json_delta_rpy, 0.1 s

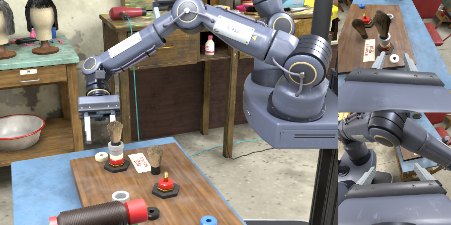R 396 -17 332, -20 75 -63, 97 23 -4, 110. L 603 278 88, -15 80 -58, 98 18 0, 52. Base. Camera 407 1296 587, 1 -92 -39, -100 -1 0

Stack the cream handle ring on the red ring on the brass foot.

{"right": {"position": {"x": -0.4, "y": -0.1, "z": 0.2}}, "left": {"position": {"x": -0.1, "y": -0.2, "z": -1.4}}}
